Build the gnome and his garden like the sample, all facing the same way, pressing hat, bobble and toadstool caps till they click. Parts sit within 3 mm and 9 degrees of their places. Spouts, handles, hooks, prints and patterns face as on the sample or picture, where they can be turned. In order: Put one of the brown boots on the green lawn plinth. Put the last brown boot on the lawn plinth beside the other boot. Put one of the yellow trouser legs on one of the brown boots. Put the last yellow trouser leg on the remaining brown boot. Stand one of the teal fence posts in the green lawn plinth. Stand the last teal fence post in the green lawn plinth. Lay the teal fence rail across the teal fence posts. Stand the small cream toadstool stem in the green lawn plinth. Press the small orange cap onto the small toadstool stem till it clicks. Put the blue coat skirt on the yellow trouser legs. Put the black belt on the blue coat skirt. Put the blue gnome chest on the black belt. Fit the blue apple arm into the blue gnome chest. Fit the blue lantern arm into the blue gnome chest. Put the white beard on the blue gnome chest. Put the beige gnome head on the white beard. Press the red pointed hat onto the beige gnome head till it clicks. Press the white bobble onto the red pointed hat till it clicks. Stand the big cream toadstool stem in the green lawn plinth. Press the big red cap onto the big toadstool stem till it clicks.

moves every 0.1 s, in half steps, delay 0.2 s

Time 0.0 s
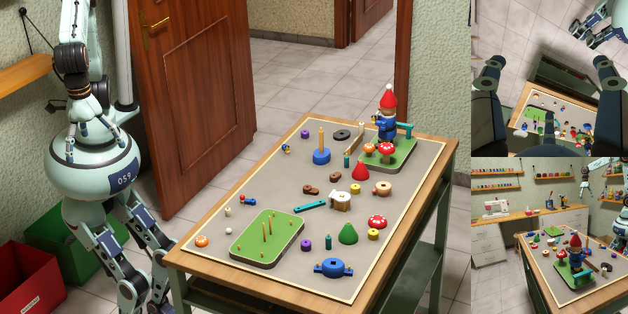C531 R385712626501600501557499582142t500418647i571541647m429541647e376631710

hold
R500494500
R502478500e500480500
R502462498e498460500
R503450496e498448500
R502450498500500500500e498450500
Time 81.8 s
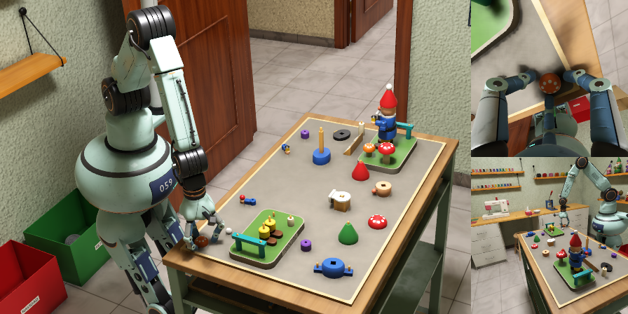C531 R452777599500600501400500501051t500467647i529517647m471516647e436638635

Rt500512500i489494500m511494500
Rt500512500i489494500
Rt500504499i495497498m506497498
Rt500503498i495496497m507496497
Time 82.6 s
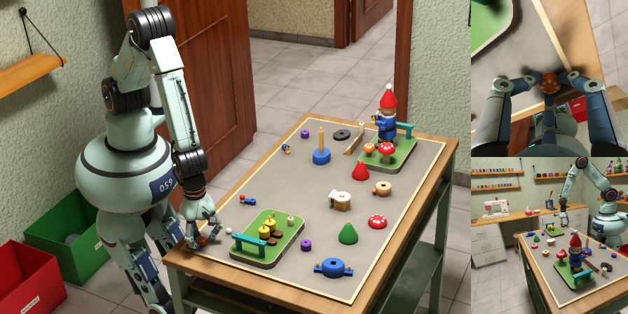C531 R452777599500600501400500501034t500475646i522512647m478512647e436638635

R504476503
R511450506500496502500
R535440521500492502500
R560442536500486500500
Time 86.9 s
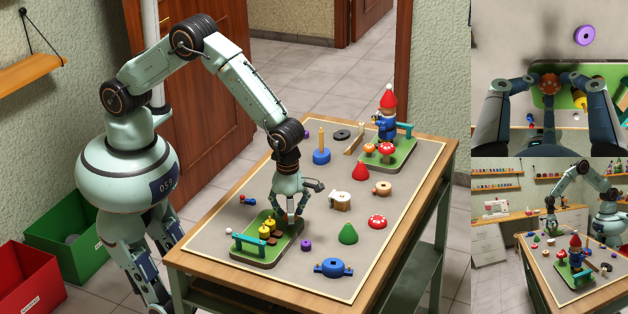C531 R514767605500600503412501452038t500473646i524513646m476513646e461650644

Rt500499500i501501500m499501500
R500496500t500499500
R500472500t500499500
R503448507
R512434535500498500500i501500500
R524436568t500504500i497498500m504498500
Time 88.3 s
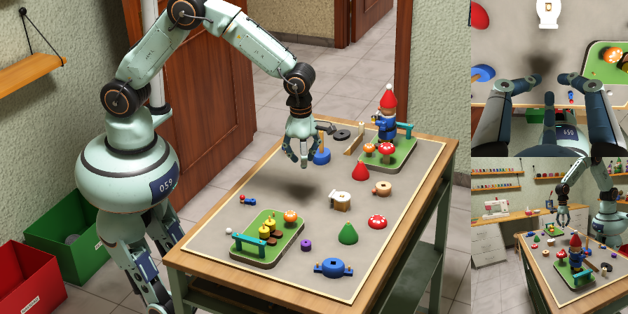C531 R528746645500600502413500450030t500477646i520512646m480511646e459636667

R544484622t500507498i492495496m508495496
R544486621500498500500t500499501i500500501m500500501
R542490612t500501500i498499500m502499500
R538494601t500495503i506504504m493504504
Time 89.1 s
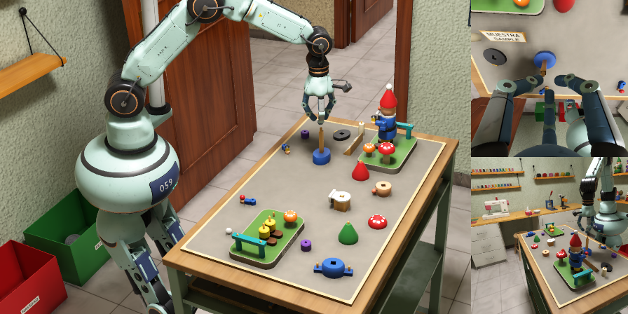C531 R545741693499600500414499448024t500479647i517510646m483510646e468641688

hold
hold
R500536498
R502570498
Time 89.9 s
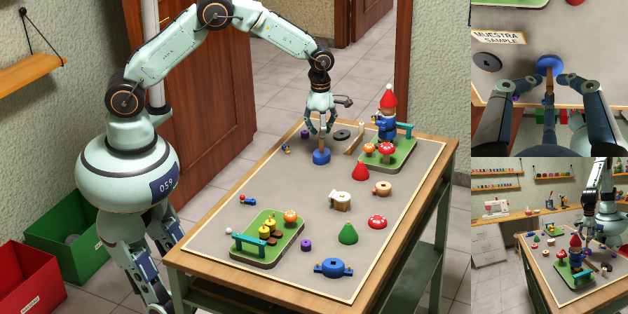C531 R546759695499600501414500448027t500478646i518511647m481511647e475648689

R498546500
R500532500
R500516500
hold
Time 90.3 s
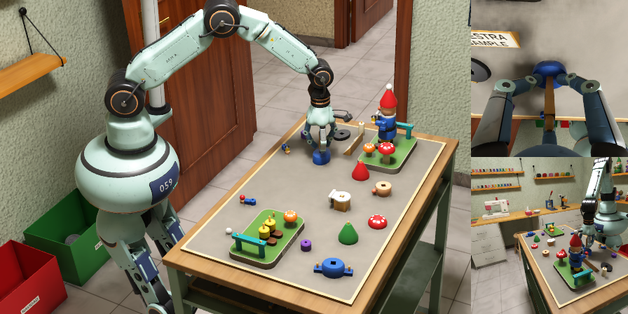C531 R546768695499600501414500448027t500478646i518511647m481511647e478652689

hold
Rt500504500i495497500m505497500
hold
Rt500504500i495497500m505497500
Rt500504500i495497499m505497499
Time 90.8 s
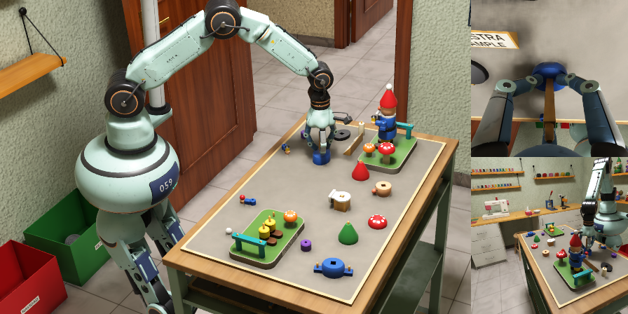C531 R546769695500600501414500449020t500481646i515509647m484509647e478653689

Rt500504501i495497500m505497500
Rt500504500i495497500m505497500
Rt500501499i498499499m501499499
Rt500506496i492495494m508496494
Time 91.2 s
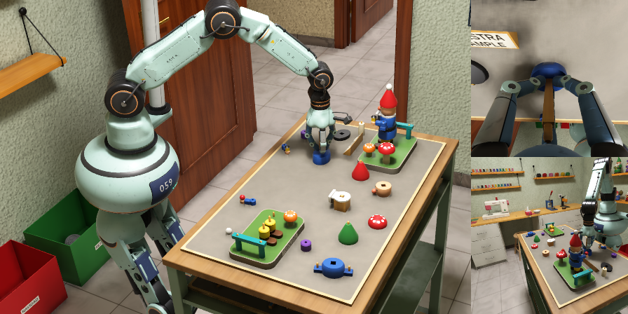C531 R546769695500600501414500449012t500484647i512507647m488507647e478653689

Rt500512493i485491489m514492490
Rt500515492i482489488m517490489
Ri484489489
Ri485487489m513493492
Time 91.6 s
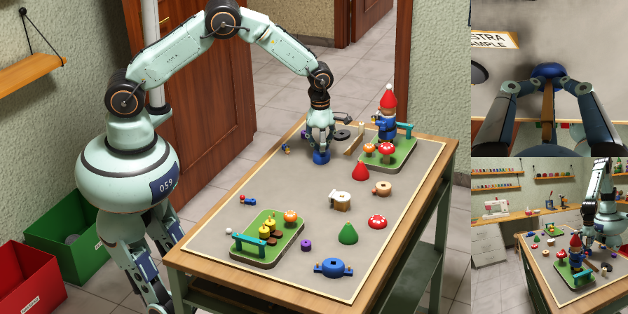C531 R546769695500600501414500449008t500485646i509507645m491505645e478653689

Rt500512495i490487492m507497496
Rt500510496i493488494m504499498
hold
R500496498t500510495i493487493
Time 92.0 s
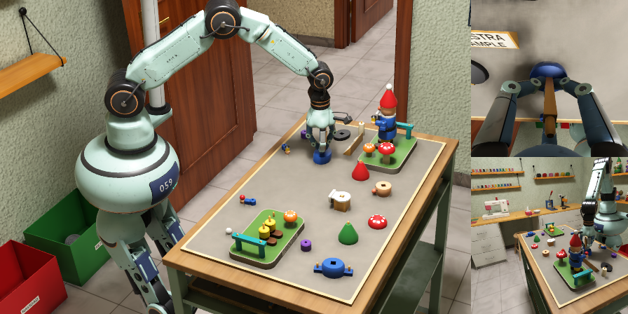C531 R546769695500600501414500448005t500486646i507508645m494503644e478653690

R497476493500498500500m505498497
R491454482
R475442450500498498500t500511494i492486492m506498497
R459444417498498498500t500512493i491485491
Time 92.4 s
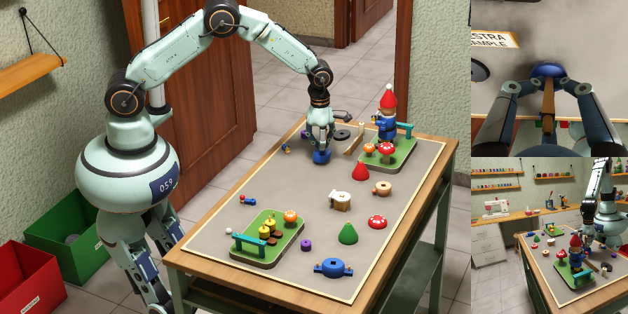C531 R546766694500600501415500448005t500486646i508507645m494503644e477652689

R449452394t500514493i489483490m508496496
R445460385498498498500t500515492i488482489m509496495
R441466385498498498500
R441470383496498497500m508497495
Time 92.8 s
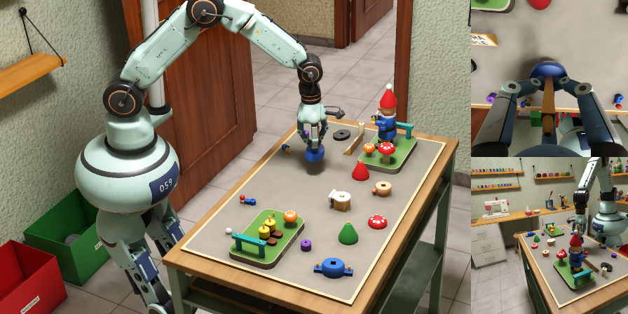C531 R537755675502600500415502447004t500486646i508507645m495503644e468641681

R443472383496498497500i488482488
R441472383496496499500
R441472383496496499500t500516491m507498496
R443472385496498497500
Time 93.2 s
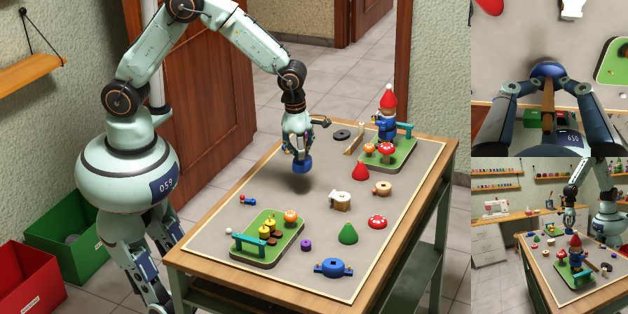C531 R524748650505600499416504445004t500486646i509506645m495502643e457633671

R443472383496498497500i489481488m506498497
R442474381496498499500
R442478381496498499500
R441486383496498497500
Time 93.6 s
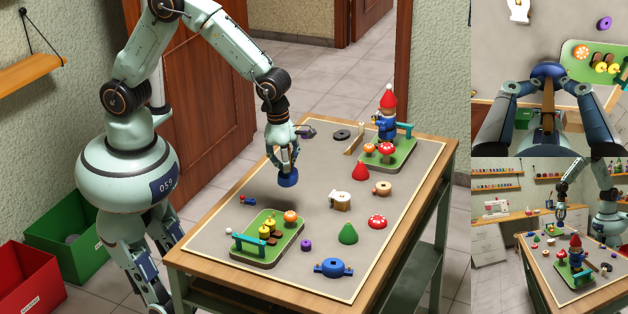C531 R510742621507600497418504443004t500486646i509506645m495503644e446629661

R448502392496498497500
R453520403m505498498
R471534437498498500500
R484540468
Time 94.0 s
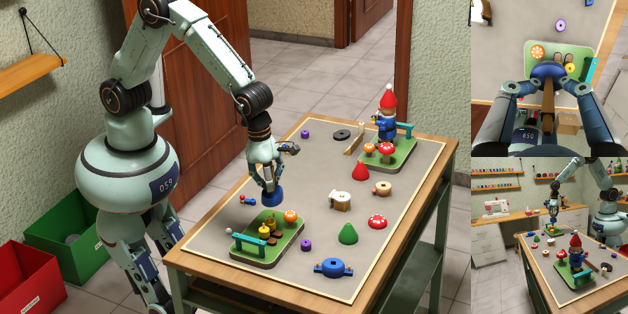C531 R499742598509599496419505442004t500486646i509506645m495503644e443631651

R494528489
hold
hold
Rt501516491i488481488m504499497
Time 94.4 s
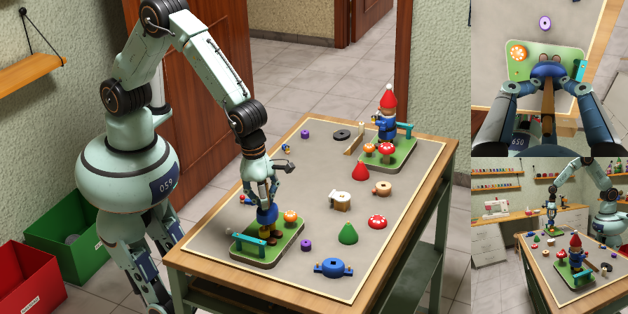C531 R497748593509599496419505441004t500486646i509506645m495502644e444634647

hold
R498500502500506500500
R497502504498514502500
R495504503498516502500t501516491m503499499
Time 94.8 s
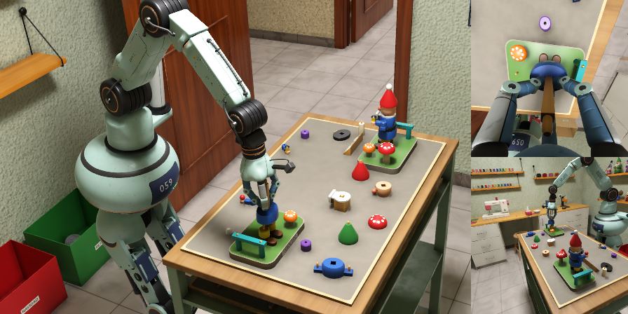C531 R497748593509599496419505442004t500486646i509506645m495503644e444634647

R497504504500514500500
R498506502500508500500
R500508500
R500510500
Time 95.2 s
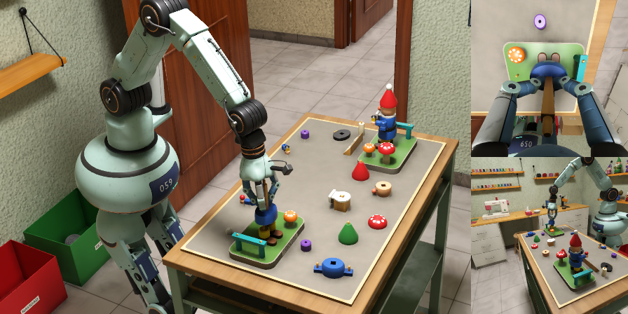C531 R496748594508599494413504451005t500486646i509506645m494503644e444634648

R500512500
R500512502
R500512500
R500510500
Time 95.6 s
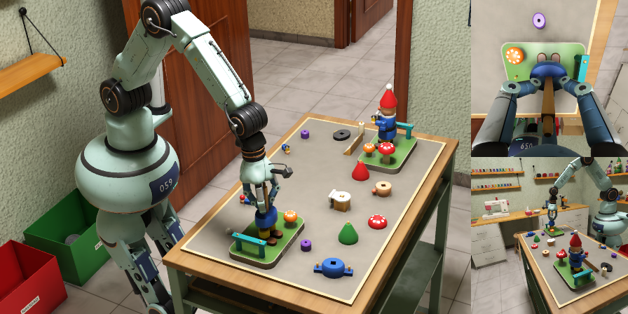C531 R496751594508599494413504451005t500486646i509506645m494503644e445635647

R498510500t501516491i488482488m502499499
R500512500
R500510500t501517490
Rt501517490
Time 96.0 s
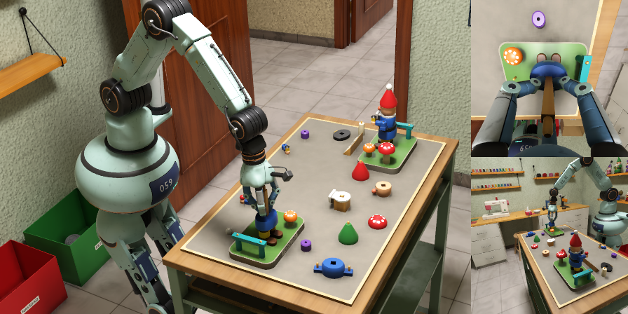C531 R496753594508599494413504451005t500486646i509506645m494503644e445635646

Rt501516491
R500502502
hold
Rt501512493i488490491
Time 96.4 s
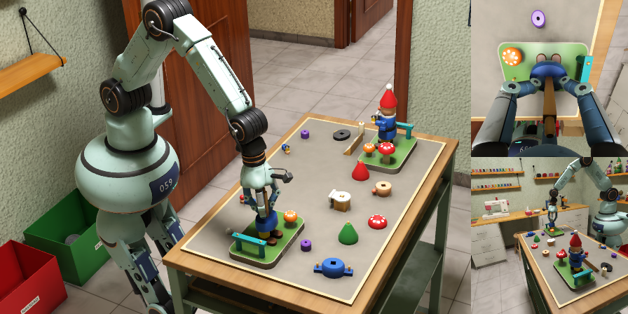C531 R496754594508599494413504451005t500486645i509506645m494503644e446636646

R500500500t500504498i497495498m501500500
R500498500t500499500i501500500m499500500
Rt500497500i503501500m497501500
Rt500497500i503501500m497502500
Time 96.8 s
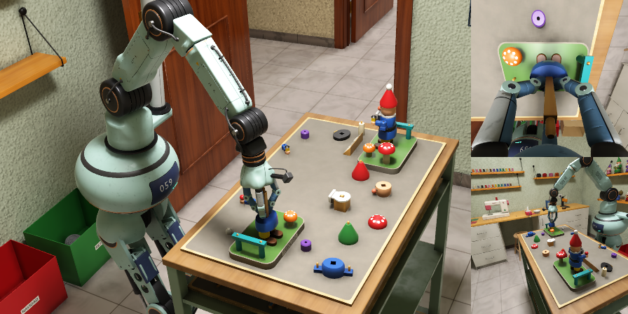C531 R496754594508599494413504451006t500486646i509508646m494503644e446636646

hold
hold
Ri503501500m495503501
Rt500500501m494503502
R500496500i503500501m494503502
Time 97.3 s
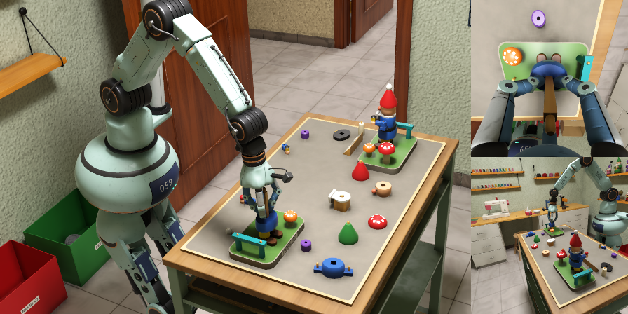C531 R496754594508599494413504451012t500482646i512509646m491505644e446636646

R500472500t500499501m496502501
R500440500500498500500
R500408500500486502500i501500500m499501500
R502386502497472504500
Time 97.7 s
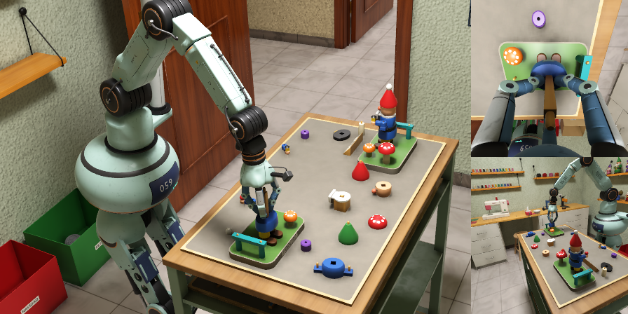C531 R496752594508599494413504451019t500482647i515509647m485508646e445635647

R506386513499466504500
R515398529499464504500t500494500i505503500m495503500
R532430557499462504500t500483500i515509500m485509500
R547464584499460504500t500477500i521512500m479512500
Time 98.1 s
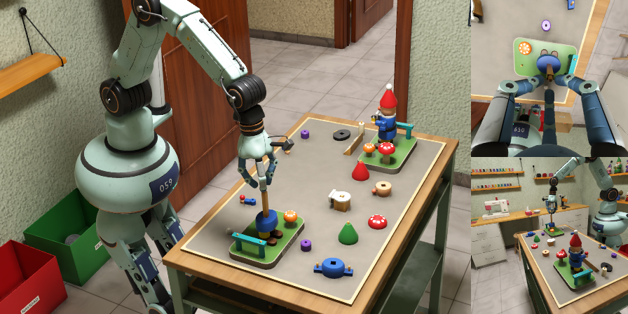C531 R496729595508600494423502437021t500481647i516509647m484509646e438627654

R556496602499454506500
R560520611499448506500
R562534614499444504500
R560542611499442504500
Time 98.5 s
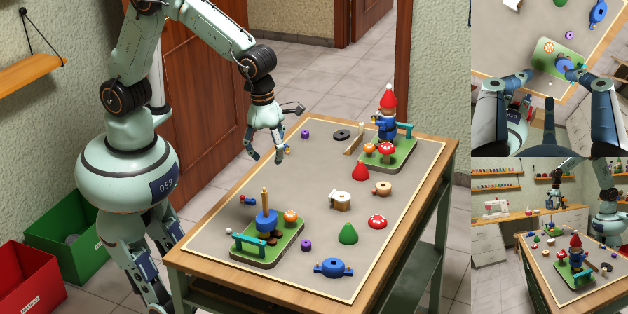C531 R505720612506600494446499416063t500460647i534520647m466520647e438623663

R558544611499442504500
R558544609501440504500
R560544611501438504500
R560546611501438504500
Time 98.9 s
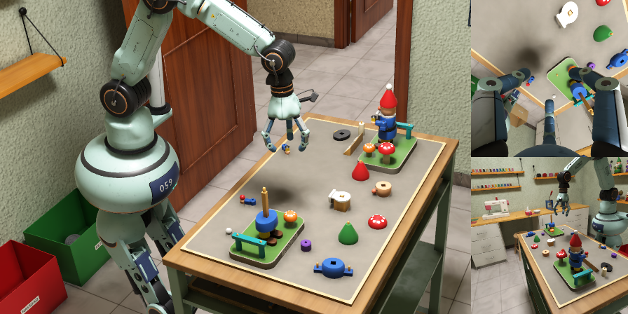C531 R518728637504600495487496401071t500457647i538522647m462522646e445625669

R560546613502438502500
R558546609502438502500
R560546611502438502500
R560546611502440502500
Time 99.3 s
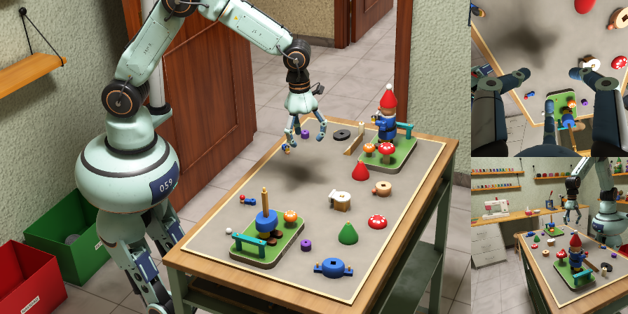C531 R531738661503600497533496406071t500457647i538522647m462522646e456631676

R560544611502442502500
R560544611502442502500
R560546611502444502500
R560546611502448500500
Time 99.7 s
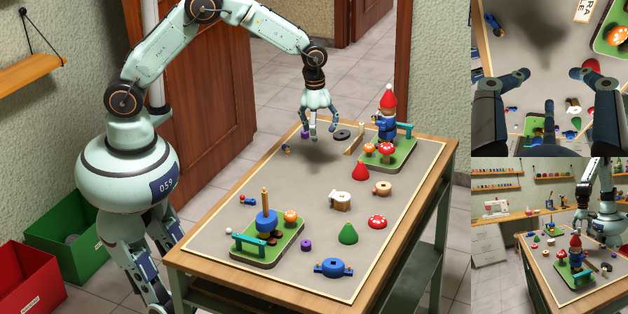C531 R543748685501600498571498430071t500457647i538522647m462522646e468641685

R560548611502450500500
R558548609502454500500
R556550602502460500500
R546548586502468500500
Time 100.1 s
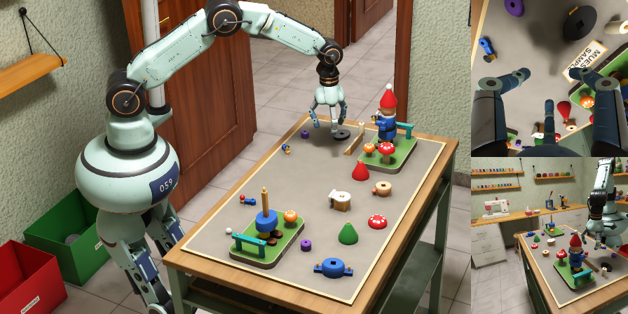C531 R556757709499600499593500463071t500457647i538522647m462522646e480656697

R535546564502476498500
R523540541502484498500
R511524518500492498500
hold
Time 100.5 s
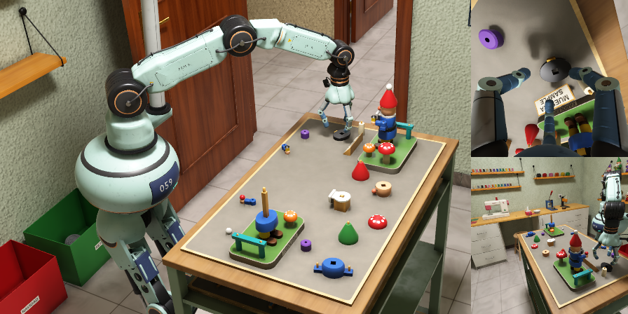C531 R566768728499600500599501488071t500457647i538522647m462522646e487677708

hold
hold
R500510498502496500500
R502522498502492500500
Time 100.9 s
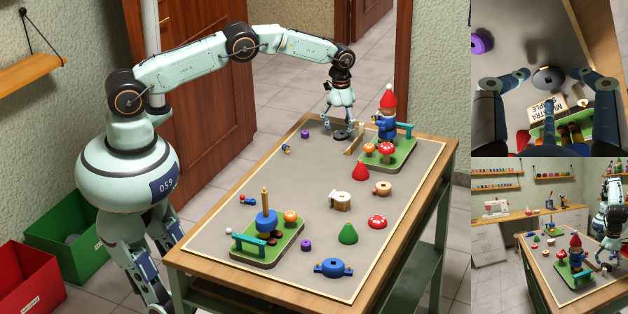C531 R567771731499600500600501492071t500457647i538522647m462522646e488681710

R502526498
R500522500500496500500
R500516500
R500512500
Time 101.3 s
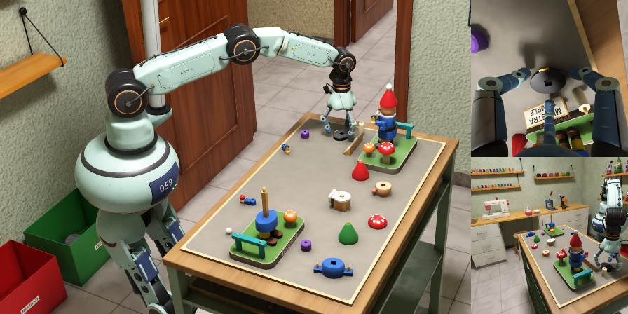C531 R568775730499600501600501495071t500457647i538522647m462522646e489683710

hold
R500502500
Rt500506500i495497500m505497500
Rt500513500i489494500m510494500
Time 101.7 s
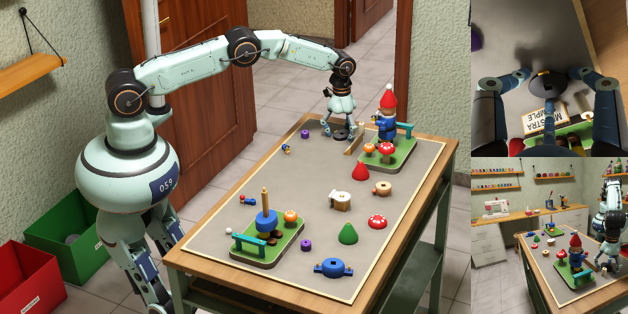C531 R568777730499600501600501496071t500457647i538522647m462522646e489685710

Rm510494500
Rt500503499i496498499m504498499
Rt500505498i493496498m507496498
Rt500509497i488493496m512493496
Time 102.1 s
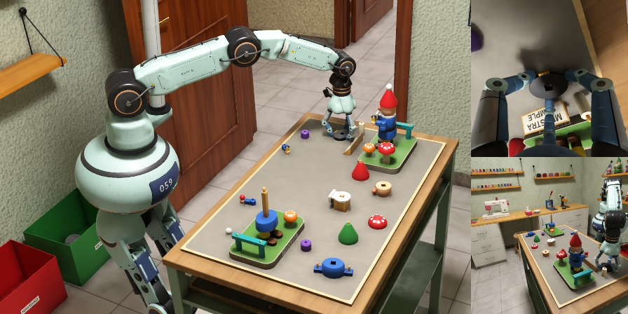C531 R568777730499600501600501496055t500466647i531518647m469518647e489685710

Rt500510497i488493496m513493496
hold
hold
R497474493500504500500
R493450484500510500500
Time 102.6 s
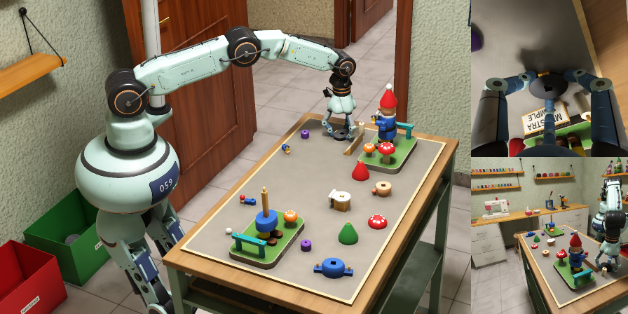C531 R568777730499600501600501496053t500467646i530517646m469518646e489685710

R480436455500524500500
R463438426502536500500
R453440405502546500500
R447446396500552502500
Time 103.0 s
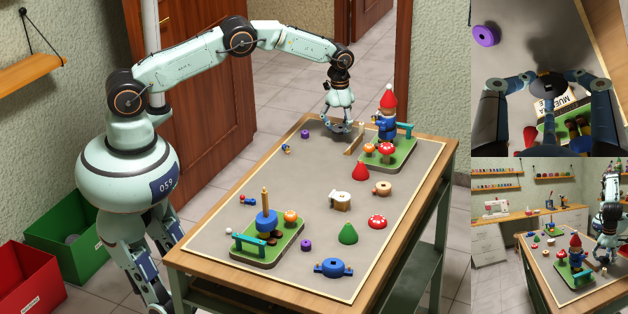C531 R565767724499600501599501484053t500467646i530517646m469518646e487675707

R445454396500556502500
R445458394500560502500
R445460394500564502500
R446460392498568502500
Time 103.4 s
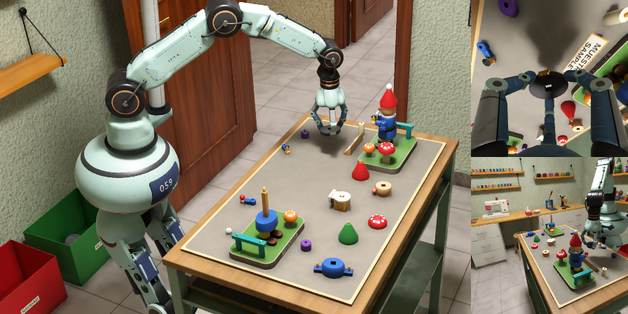C531 R553756702500600502584501446053t500467646i530517646m469518646e479654694

R446460392498568502500
R447460394500570502500
R447460394500572502500
R445460394500572502500i488495496m512492496
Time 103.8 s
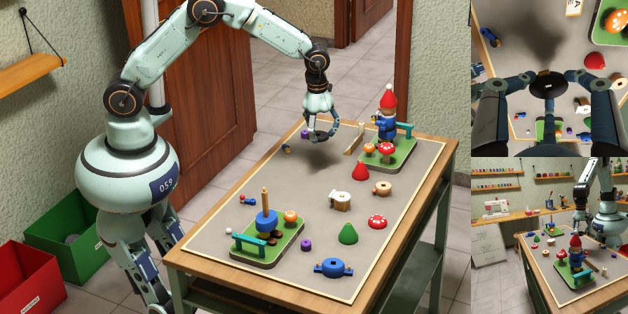C531 R541747678500600501547501412053t500467646i530517646m469518646e468641683

R445460394500572502500
R446460392500574502500
R446460392498572502500
R445460394498570502500
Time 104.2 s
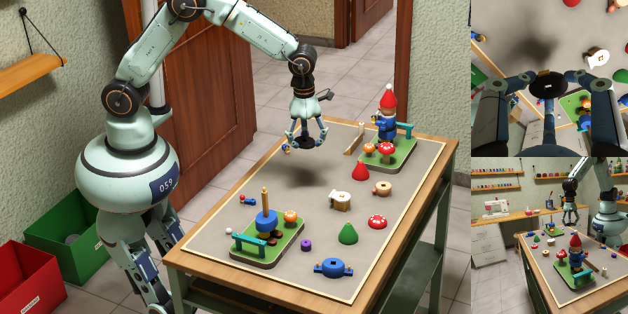C531 R529739655500600502494502400052t500467646i530518646m469517646e458633673

R445460394500568502500
R446460392500568502500
R447462394498564502500
R446462392498562502500
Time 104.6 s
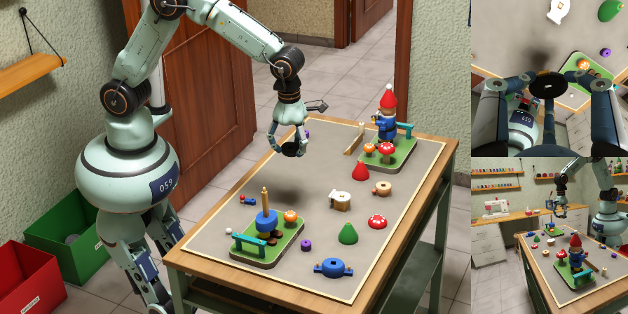C531 R518730631500600502444501417052t500467646i529518646m469517646e449629666

R446470390498558502500
R446480392498554500500
R450498401500546500500
R459516419500536502500
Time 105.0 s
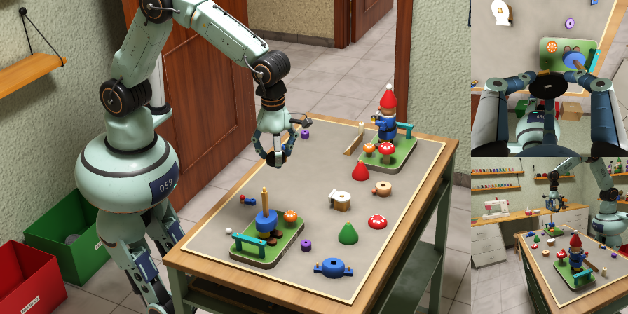C531 R506723608500600501413500451052t500467646i529518646m469517646e443628658

R474536446498526502500
R488540475498518500500i489493497m513493496
R495526493
hold
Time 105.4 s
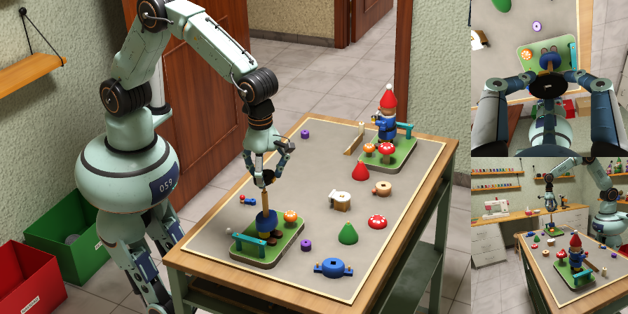C531 R498727593500600501403500474052t500467646i529518646m469517646e442631650

R500502500
hold
hold
R502502502500500502500
R500508502
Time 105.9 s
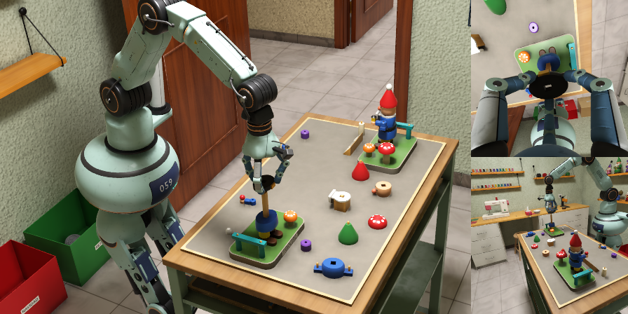C531 R498729592500600501403500476053t500467646i530517646m469517646e443632649

R500516502
R500524502
R500528500
R500530500500498500500
